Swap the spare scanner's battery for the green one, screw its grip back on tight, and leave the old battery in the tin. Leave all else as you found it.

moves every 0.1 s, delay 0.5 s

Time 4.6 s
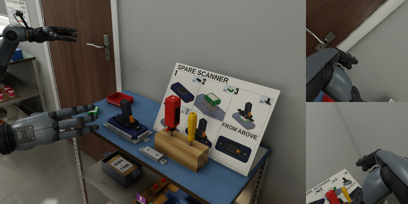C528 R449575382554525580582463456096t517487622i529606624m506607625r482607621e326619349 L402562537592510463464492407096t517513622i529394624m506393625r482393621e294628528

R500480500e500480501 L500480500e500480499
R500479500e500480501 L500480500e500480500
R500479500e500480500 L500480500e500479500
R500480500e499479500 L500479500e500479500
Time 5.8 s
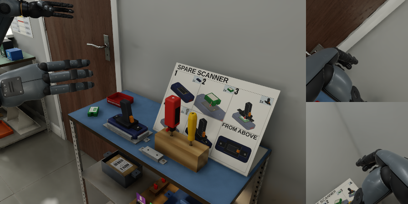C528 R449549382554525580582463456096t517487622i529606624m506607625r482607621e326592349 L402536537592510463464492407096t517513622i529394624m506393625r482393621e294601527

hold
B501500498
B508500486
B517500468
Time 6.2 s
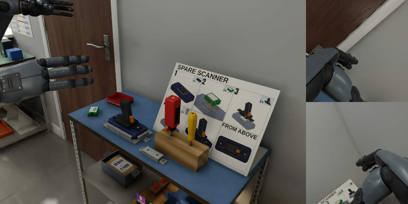C528 R449548382554525580582463456096t517487622i529606623m506607625r482607621e326589350 L402535537592510463464492407096t517513622i529394624m506393625r482393621e293598526

R502501500 L504501501 B525499452
L506502501 B528499446
L504501499 B525499453
B517499469
L495497499
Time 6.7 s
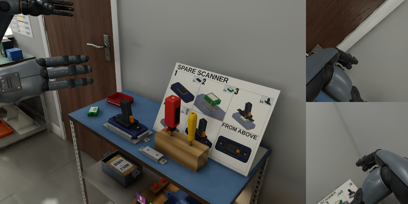C528 R449547381555524580581462455096t517487622i529606624m506607625r482607621e326589351 L403534536592510462462493408096t517513622i529394623m506393625r482393621e295598527

R495498500
R497498501 L495498501
hold
hold
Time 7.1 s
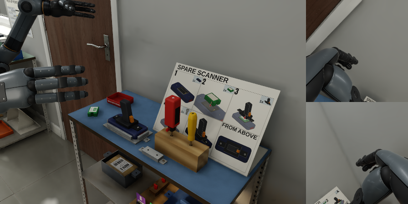C528 R451548367566525571574463444096t517487622i529606623m506607625r482607621e324589355 L429535527585510449450492414096t517513622i529394623m506393625r482393621e319598534

R502501500
hold
hold
hold
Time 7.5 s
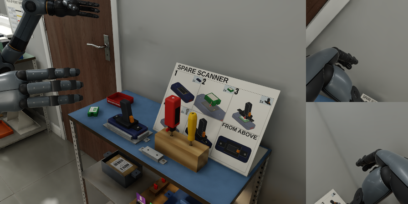C528 R450547365568524569573462442096t517487622i529606623m506607625r482607621e324589355 L430534525584510447448493415096t517513622i529394623m506393625r482393621e322598534

hold
hold
L500498497498501499500
L500494491494503497500e500500500
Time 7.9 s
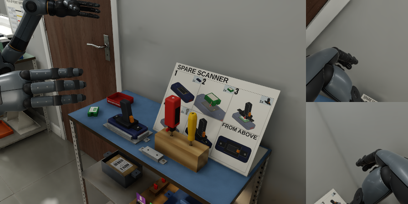C528 R451548366568525570573463443096t517487622i529606623m506607625r482607621e324589355 L431534525584510447448492415096t517513622i529394623m506393625r482393621e322598534

L500489484489506494500e499499502
L499484477484510491500e499499502
L497480472478513490500e499500501
L494475469471516489500e499499501
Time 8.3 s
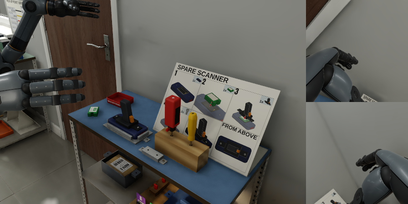C528 R451548366568525570573463443096t517487622i529606623m506607625r482607621e324589355 L431534525584510447448492415096t517513622i529394623m506393625r482393621e322598534

L490470468464519489500e498499501
L486467471458522489500e498499501
L483466477452525491500e497499501
L482468486446528494500e497499502
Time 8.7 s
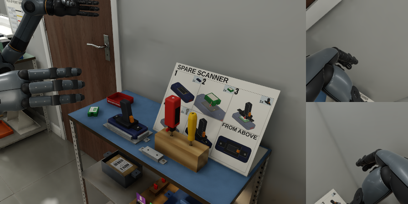C528 R450548366568525569573463442096t517487622i529606623m506607625r482607621e324589355 L431529519580494440440484422096t517513622i529394623m506393625r482393621e322598535

L484471497440530496500e497499502
L488478509436531499500e497499502
L494486519433532503500e497499502
L503498527430533505500e497499502
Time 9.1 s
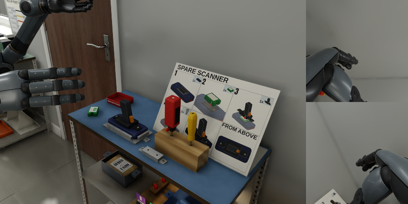C528 R450548365568525569573462442096t517487622i529606623m506607625r482607621e324589355 L426515505558450436418463456096t517513622i529394623m506393625r482393621e322598535

L511512532429532507500e497499501
L519528533429530509500e497500501
L525542531428526511500e498500500
L527555526429522512500e497499501
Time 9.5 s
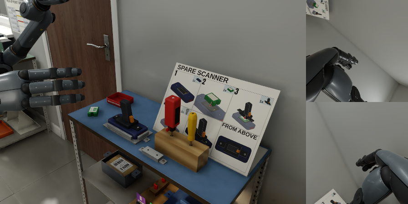C528 R450548365568525569573463442096t517487622i529606623m506607625r482607621e324589355 L419501505535408482413461531096t517513622i529394623m506393625r482393621e321597536

L526566519431517513500e497499502
L523573511434511514500e497499502
L518576503440506515500e498498502
L511576497446501515500e497498502
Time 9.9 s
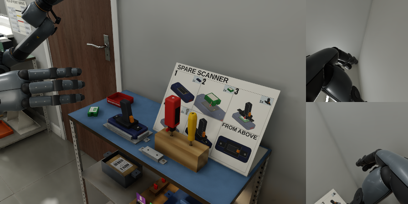C528 R450548366568525569573463442096t517487622i529606623m506607625r482607621e324589355 L423507520554435553444519581096t517513622i529394623m506393625r482393621e320597537

L505572493452497515500e498499502
L499565491458495515500e499499502
L495558490465494514500e498499502
L493548490473493512500e499499501
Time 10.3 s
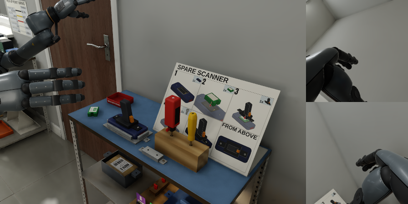C528 R450548366568525569573462443096t517487622i529606623m506607625r482607621e324589355 L435537530576515564452578540096t517513622i529394623m506393625r482393621e318596537

L492537491480494511500e500499501
L493527493486495508500e500499501
L496516496492497505500e501499501
L498507498496498503500e501500500
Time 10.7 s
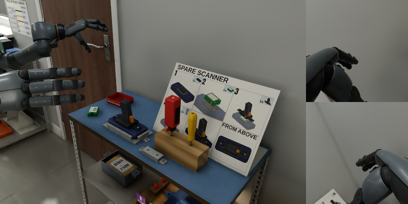C528 R450548365568525569573463442096t517487622i529606623m506607625r482607621e324589355 L437570526565568534434573480096t517513622i529394623m506393625r482393621e317596538

hold
hold
hold
hold
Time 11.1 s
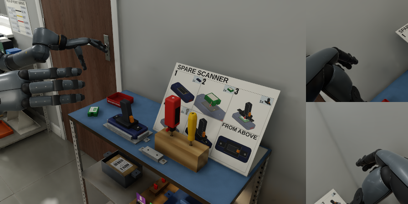C528 R450548366568525569573462443096t517487622i529606623m506607625r482607621e324589355 L434588522551585514428551453096t517513622i529394623m506393625r482393621e316596538

hold
R500499501502499500500
R501496503506498500500
R503492505512497500500
R504488507518495500500e507502496
R505485508524493500500e509502495
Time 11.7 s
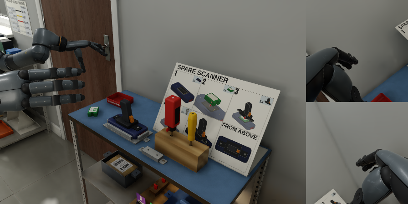C528 R450548365568525569573463442096t517487622i529606623m506607625r482607621e324589355 L433590521548587512428547450096t517513622i529394623m506393625r482393621e317596538

R505482508530490501500e512504495
R506480508535488503500
R508479506539486505500
R511478505543484506500e520505495
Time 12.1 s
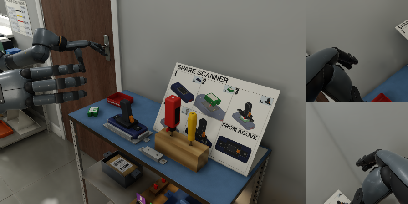C528 R451545367565515575575470441096t517487622i529606623m506607625r482607621e325589355 L433590521548587512428547450096t517513622i529394623m506393625r482393621e317596538

R513479502547482508500e521504494
R516481500550479511500
R520485498553476515500
R525489498554474518500
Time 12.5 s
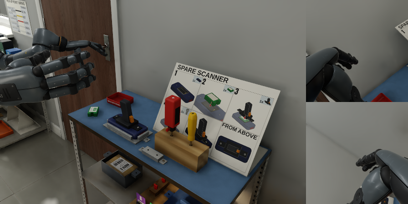C528 R453535371552479583585499447096t517487622i529606623m506607625r482607621e330591353 L433590521548587512428547450096t517513622i529394623m506393625r482393621e317596538

R530495499556472520500
R535501502556470523500
R548505511557470526500e539498494
R564510526556472530500e554496497
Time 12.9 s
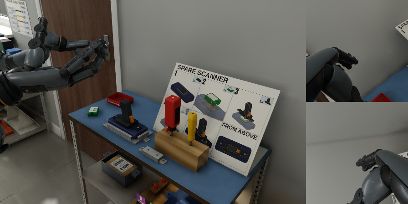C528 R459525371536430562592537489096t517487622i529606623m506607625r482607621e340593350 L433590521548587512428547450096t517513622i529394623m506393625r482393621e317596538

R574518544553473535500e563494501
R572526561548473540500
R563532573542474544500
R550536577536477546500e558476504
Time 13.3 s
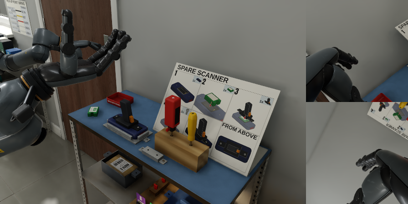C528 R473523369546412509566541563096t517487622i529606623m506607625r482607621e353594348 L433590521548587512428547450096t517513622i529394623m506393625r482393621e317596538

R537539577529480548500e554471506
R524541574523484549500e549466504
R512541565518489549500e544461503
R503540551513494548500e538460503
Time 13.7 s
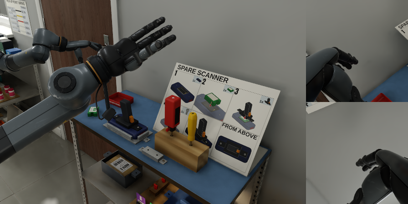C528 R505533389587454481520497598096t517487622i529606623m506607625r482607621e378592349 L433590521548587512428547450096t517513622i529394623m506393625r482393621e317596538

R496535538509498545500e533459503
R490531525506502542500e528460502
R487525514503505539500e522463502
R486519505501508536500e518465503
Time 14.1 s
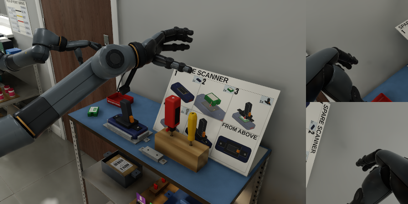C528 R521552422596526501509464593096t517487622i529606623m506607625r482607621e402581352 L433590521548587512428547450096t517513622i529394623m506393625r482393621e317596538

R487513499500509531500e513469502
R487510494500510527500e510472501
R488506492499510523500e507475500
R490503491499510519500e506479501
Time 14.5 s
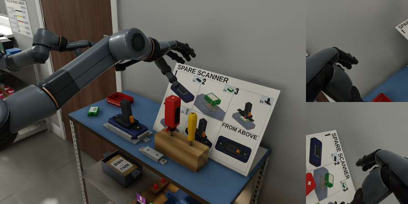C528 R518570437561579508533465588096t517487622i529606623m506607625r482607621e416565353 L433590521548587512428547450096t517513622i529394623m506393625r482393621e317596538

R491501492499508515500e504484501
R493499494499506511500e502488500
R496499496499504507500e501492500
R498500498
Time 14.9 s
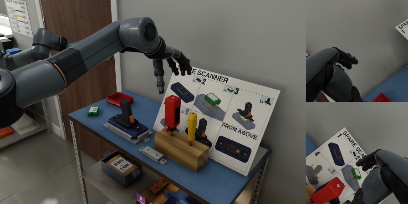C528 R511576435522598503557485581096t517487622i529606623m506607625r482607621e422552354 L433590521548587512428547450096t517513622i529394623m506393625r482393621e317596538

R499499499500501501500
R500500500
hold
R500500500
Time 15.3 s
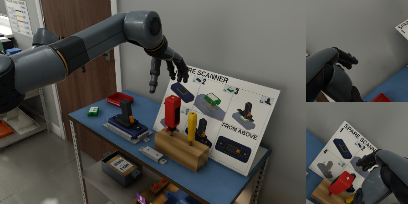C528 R507577432502600500568499574096t517487622i529606623m506607625r482607621e424544354 L433590521548587512428547450096t517513622i529394623m506393625r482393621e317596538

hold
Rr501494501
Rr503467498
Rr505439475
Rr504444454
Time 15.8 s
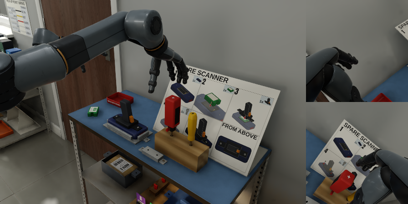C528 R506577432500600500569500573096t517487622i529606623m506607625r482607621e424543354 L433590521548587512428547450096t517513622i529394623m506393625r482393621e317596538

Rr502468450
Rr500491471
Rr500498491
Rr500499495
Rr500500496 Lm500501500
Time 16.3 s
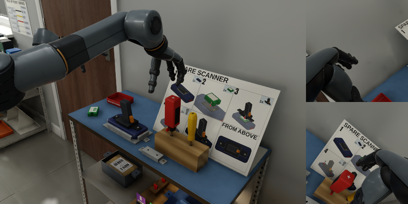C528 R506577432500600500569500573096t517487622i529606623m506607625r486559610e424543354 L433590521548587512428547450096t517513622i529394623m506393625r482393621e317596538

Lm500512501r501506501
Lm500543489r503532498
Li500501500m500558465r505561475
Lm500546455r504557454
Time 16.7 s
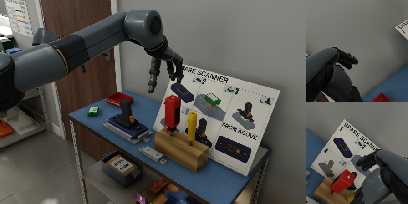C528 R506577432500600500569500573096t517487622i529606623m506607625r487540571e424543354 L433590521548587512428547450096t517513622i529394623m506393625r482393621e317596538

Lm500522465r502533449
Lm500506484r500509468
Lm500502493
Lm500501495r500500496
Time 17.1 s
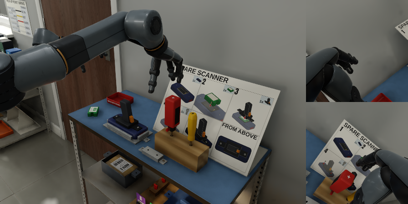C528 R506577432500600500569500573096t517487622i529606623m506607625r487540567e424543354 L433590521548587512428547450088t517513622i529394623m506421621r484413622e317596538

R502503502t500505501i500496501m500495500
R506511507
R511520513t500506502i500496501m500495500
R516528519t500506501i499494500m500495500
